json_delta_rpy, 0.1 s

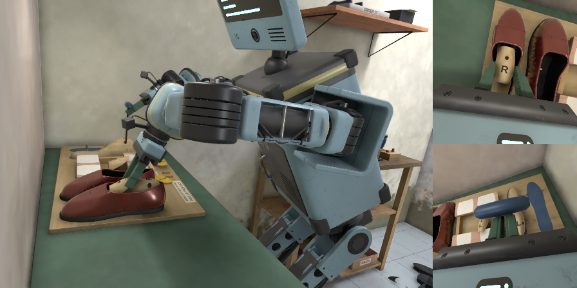R 549 -357 199, 77 20 -60, 20 -98 -7, 5. L 520 85 102, 46 9 -88, 20 -98 0, 35. Base. Camera 485 849 423, -23 -94 -26, -97 21 11

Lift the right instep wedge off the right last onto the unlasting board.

{"right": {"position": {"x": 0.0, "y": 0.1, "z": 1.5}, "grip": 0.00}, "left": {"position": {"x": -0.4, "y": -0.1, "z": 3.1}, "grip": 0.00}}
